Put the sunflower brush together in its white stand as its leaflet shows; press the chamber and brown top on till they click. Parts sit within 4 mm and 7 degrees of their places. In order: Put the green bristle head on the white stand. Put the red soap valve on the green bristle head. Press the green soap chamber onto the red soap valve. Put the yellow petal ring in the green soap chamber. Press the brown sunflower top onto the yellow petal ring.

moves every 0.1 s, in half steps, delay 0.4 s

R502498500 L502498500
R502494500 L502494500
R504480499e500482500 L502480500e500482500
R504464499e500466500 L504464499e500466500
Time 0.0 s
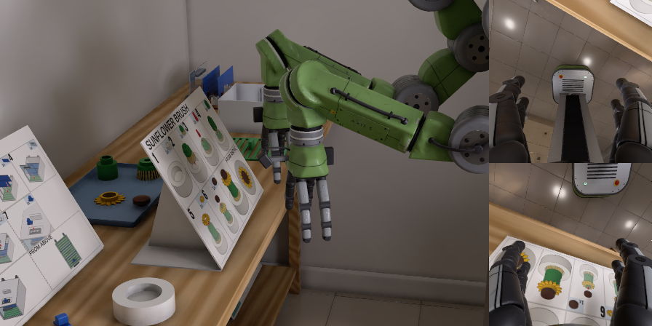C520 R514658667500600500516500401126t518426647i518574647m482574647r482426647e586623665 L524658596500600500484500599126t518574647i518426647m482426647r482574647e595614571

R502454500e500456500 L504454499e500458500
R502458500e500458500 L502458500e500458500
R502468500e500468500 L502470500e500466500
L502486500
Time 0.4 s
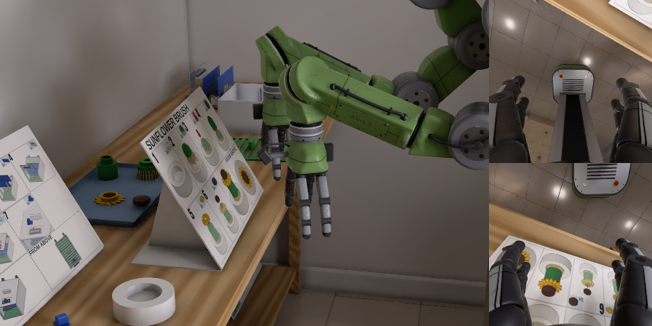C520 R514655667500600500516500401126t518426647i518574647m482574647r482426647e586621665 L524655596500600500485500599126t518574647i518426647m482426647r482574647e595612572

hold
hold
hold
hold
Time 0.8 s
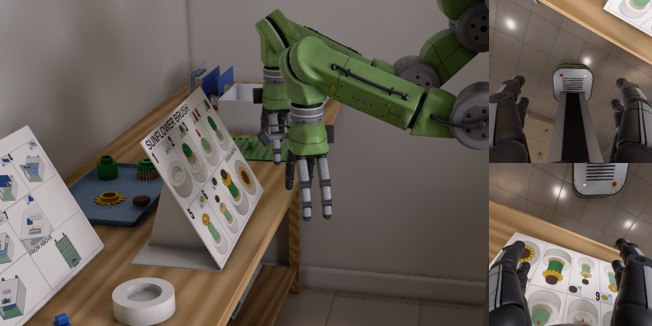C520 R514647667500600500516500401126t518426647i518574647m482574647r482426647e586613665 L524647596500600500484500599126t518574647i518426647m482426647r482574647e595603571

R504486518500506502500t500505500i500495500m500495500r500505500 L501498475500492500500e503506495
R502474540500512502500t500511500i500489500m500489500r500511500 L497498446500482502500e504512491
R502476569500520500500t500511500i500489500m500489500r500511500 L493498418500472500500
R503482591500528500500t500509499i500489499m500489499r500511499 L490498404500468500500
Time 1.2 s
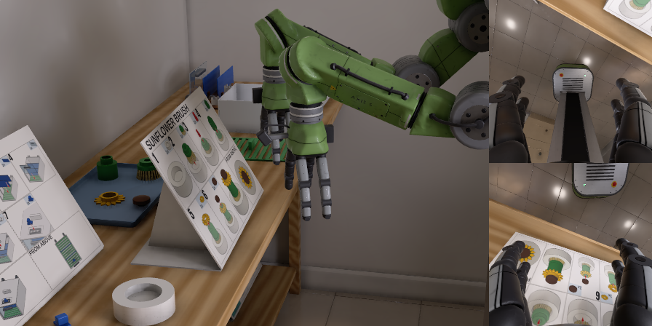C520 R514648667500600500516500401126t518426647i518574647m482574647r482426647e586613665 L524648596500600500484500599126t518574647i518426647m482426647r482574647e595603571

R502488604500532500500t500506500i500489500m500489500r500511500 L492498412500470500500
R500494608502532500500t500505500i500489500m500489500r500511500 L494500434498478500500
R500496608502532500500t500506500i500488500m500488500r500512500 L497500466498488500500
R502498608502532500500t500507500i500489500m500489500r500511500
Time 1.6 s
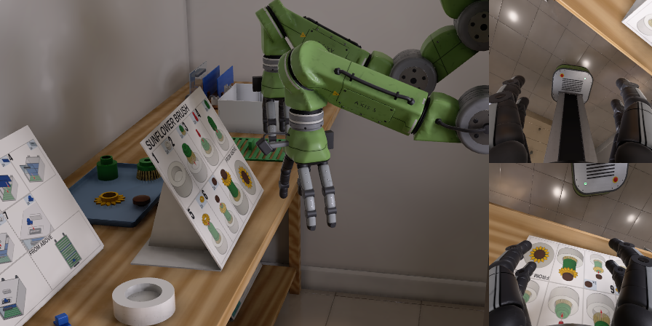C520 R514644679500600499504499400109t518437647i518562647m482562647r482438647e585609666 L523647583500600501469499595126t518574647i518426647m482426647r482574647e596604570

R502498608502532502500t500508500i500489500m500489500r500511500
R502498606502532502500t500508500i500495500m500495500r500505500
R502498606502532500500t500509500i500495500m500495500r500505500 L504498499
R501498602502530500500t500509500
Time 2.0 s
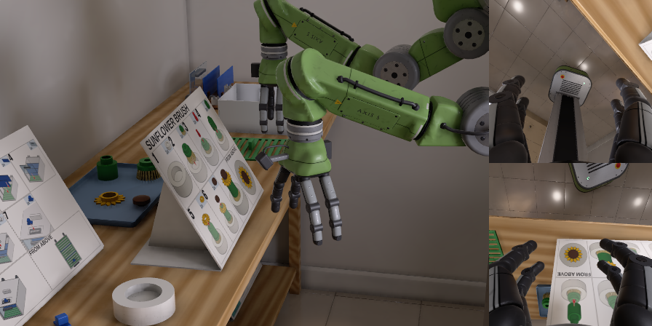C520 R514642702500600499480499402087t518445647i518548647m482548647r482452647e580608670 L521647571500600501457499590126t518574647i518426647m482426647r482574647e596605568

R501496584504524501500t500501500i500493499m500493499r500507499
R503496561504518501500t500511499i500479496m500479496r500521496
R503498532502510500500t500502500i500498500m500498500r500502500
Rt500502500i500506501m500506501r500494501
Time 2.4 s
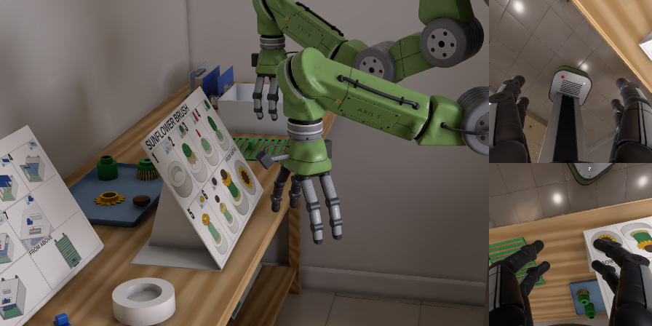C520 R514643725500600499458499409069t518456647i518540647m482540647r482460647e572607680 L522647571500600500457499590126t518574647i518426647m482426647r482574647e596604568

Re512462487
Rt500499500
hold
R502498500
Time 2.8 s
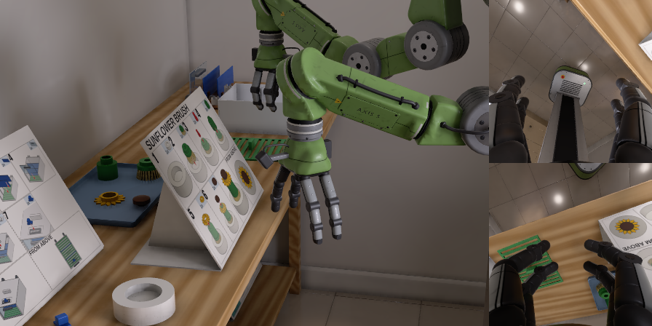C520 R513643736500600499448499415051t518463647i518530646m482530646r482470646e567607688 L522647571500600500457500590126t518574647i518426647m482426647r482574647e596604568

R502496500r500499500
Re512460487
Re512460487 L504498497
R503498497
hold
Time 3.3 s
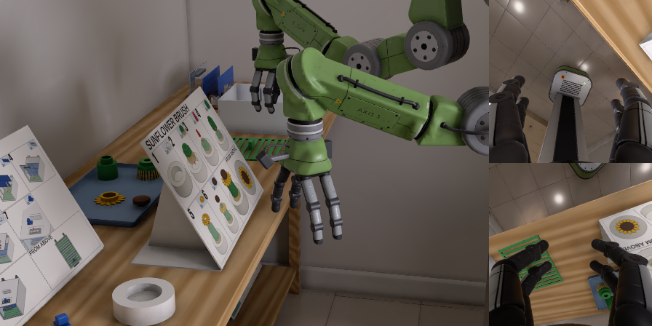C520 R514642736500600500448500415061t518461647i518538647m482538647r482462647e567607687 L522647571500600500457500590126t518574647i518426647m482426647r482574647e596604568

hold
B500498501
B498493503
B497486507
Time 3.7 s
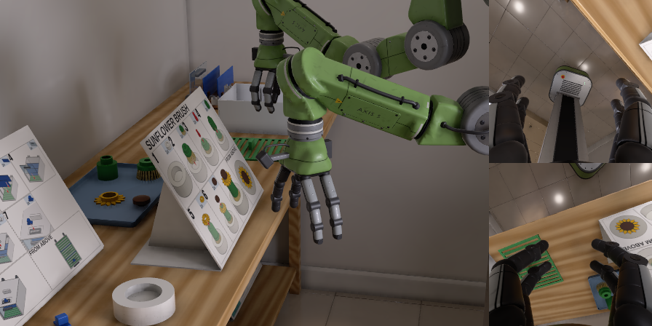C520 R514642736500600500448500415061t518461647i518538647m482538647r482461647e567607687 L522647571500600500457500590126t518574647i518426647m482426647r482574647e596604568

B495479511
B494472515
B492465518
B491458521
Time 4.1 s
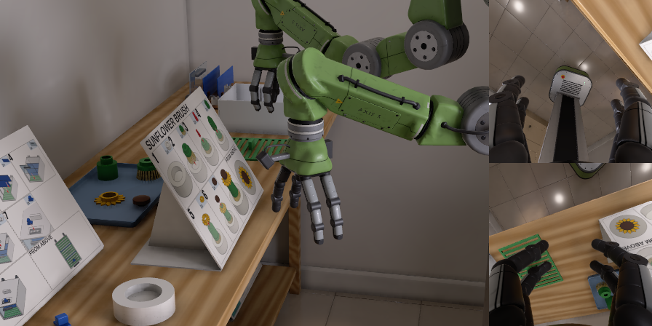C520 R513642736500600500448500414061t518461647i518538647m482538647r482461647e567607688 L522647572500600501456499590126t518574647i518426647m482426647r482574647e597604569

B490453524
B489449526
B488446528
B488443529
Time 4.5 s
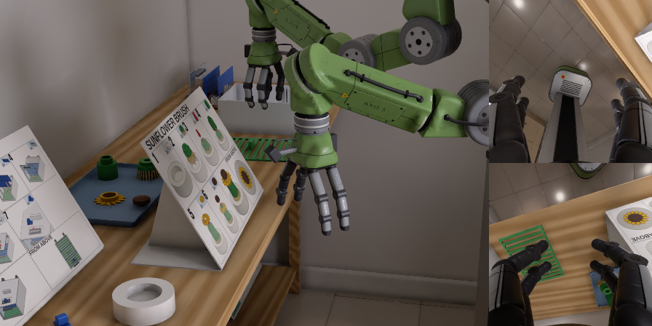C520 R508642745500600500453500412061t518461647i518538647m482538647r482461647e565607698 L525647581500600501452499588126t518574647i518426647m482426647r482574647e600604580

B488440531
B488439531
B487440531
B487441530
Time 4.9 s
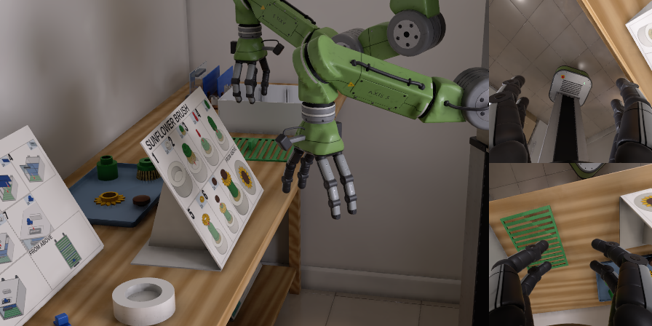C520 R499642759500600500460500408061t518461647i518538647m482538647r482461647e560607716 L530647597500600500445499583126t518574647i518426647m482426647r482574647e604604601

B488442530
B489445528
B489448527
B489453524
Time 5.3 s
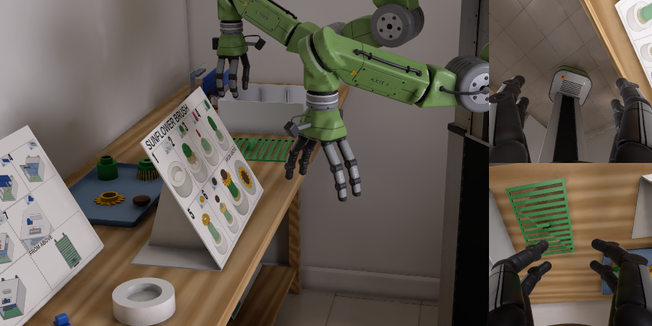C520 R487642775500600500469500405061t518461647i518538647m482538647r482461647e551607737 L533647616500600500437500578126t518574647i518426647m482426647r482574647e606604627

B491458522
L504500496500500500500 B492464519
L503500496 B493470515
L503500496 B495477511
